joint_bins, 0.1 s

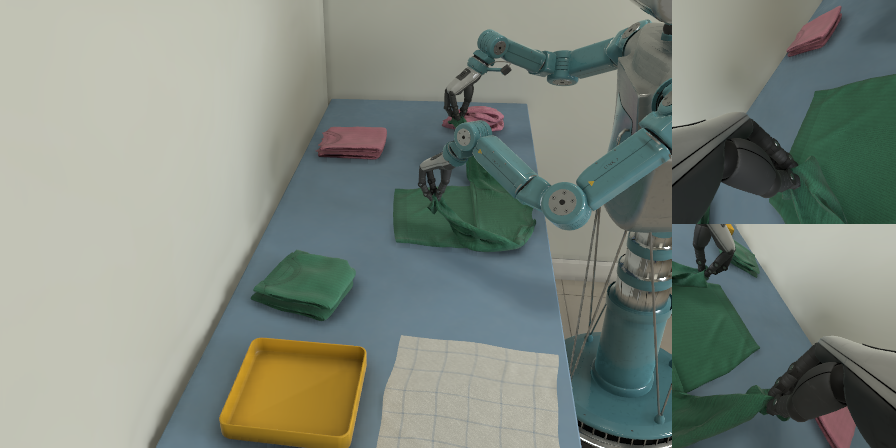R joints 49 48 -30 107 59 -80 9, 530 -260 190, 0 0 -100, 89 46 0, 0, tips 14 37 126, 21 49 125, 8 51 126. L joints 51 16 -43 89 31 -77 17, 575 77 106, 0 1 -100, -90 44 1, 0, tips 14 -39 125, 22 -51 126, 5 -51 125. Torso joints 317. Base. Camera 508 1650 966, 18 -84 -52, -98 -18 -4

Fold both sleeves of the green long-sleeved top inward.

133 123 125 123 129 127 122 0 128 128 128 128 128 128 128 128 128 129 125 125 119 131 135 120 0 128 128 128 128 128 128 128 128 128 128 128 128 128
